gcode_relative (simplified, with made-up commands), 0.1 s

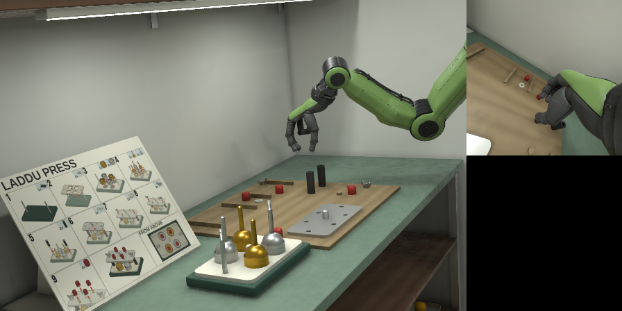R 556 -365 159, 0 0 -100, 70 -72 0, 33, tips 15 23 125, 24 71 125, 6 70 125, -10 40 66. Base. Camera 951 1338 521, -11 -97 -21, -99 14 -10

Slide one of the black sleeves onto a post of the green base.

G91 G1 X-6.1 Y-13.4 Z-6.5 A0.2 B-0.1 C-3.4 S33.5
